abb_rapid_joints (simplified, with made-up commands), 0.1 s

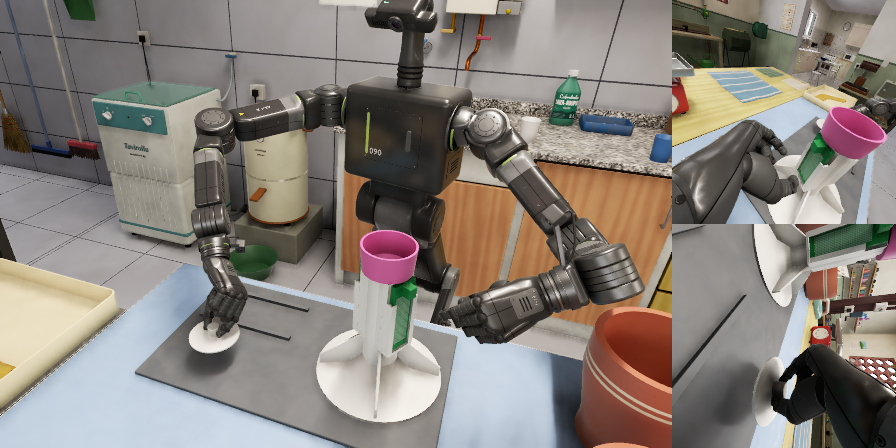R joints 84 34 -107 79 99 -17 -67, 617 -97 85, 64 0 -77, 0 100 -1, 9, tips 15 29 124, 15 62 125, 7 44 64, -9 41 57, -21 41 52. L joints 40 51 -9 76 103 -86 4, 490 336 247, -23 -73 -64, -95 32 -2, 20, tips 15 -23 124, 15 -72 125, 6 -43 74, -10 -40 66, -22 -40 59. Torso joints 366. Camera 1085 477 712, -74 -47 -48, -54 84 2
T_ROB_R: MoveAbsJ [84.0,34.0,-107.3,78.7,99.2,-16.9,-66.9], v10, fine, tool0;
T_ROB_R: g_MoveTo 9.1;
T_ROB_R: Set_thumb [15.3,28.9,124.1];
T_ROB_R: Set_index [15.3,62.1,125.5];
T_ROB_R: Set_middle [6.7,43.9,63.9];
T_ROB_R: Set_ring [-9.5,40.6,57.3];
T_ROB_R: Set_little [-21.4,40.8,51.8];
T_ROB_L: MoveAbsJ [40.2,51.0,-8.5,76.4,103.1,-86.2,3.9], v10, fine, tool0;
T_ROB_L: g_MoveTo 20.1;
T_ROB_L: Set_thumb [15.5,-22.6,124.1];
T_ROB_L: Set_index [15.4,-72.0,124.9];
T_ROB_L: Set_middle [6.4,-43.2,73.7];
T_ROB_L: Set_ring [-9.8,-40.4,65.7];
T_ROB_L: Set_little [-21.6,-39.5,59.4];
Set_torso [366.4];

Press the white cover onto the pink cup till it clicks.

T_ROB_R: MoveAbsJ [84.1,33.9,-107.3,78.8,99.1,-16.9,-66.7], v20, fine, tool0;
T_ROB_R: g_MoveTo 0.0;
T_ROB_R: Set_thumb [16.2,38.0,122.0];
T_ROB_R: Set_index [16.4,53.1,123.0];
T_ROB_R: Set_middle [6.7,44.9,62.7];
T_ROB_R: Set_ring [-10.5,41.5,56.7];
T_ROB_R: Set_little [-21.1,40.8,51.8];
T_ROB_L: g_MoveTo 20.2;
T_ROB_L: Set_thumb [16.0,-23.0,124.1];
T_ROB_L: Set_index [15.3,-71.8,124.8];
T_ROB_L: Set_middle [6.3,-43.3,73.9];
T_ROB_L: Set_ring [-9.9,-40.4,65.8];
T_ROB_L: Set_little [-21.3,-39.4,58.6];
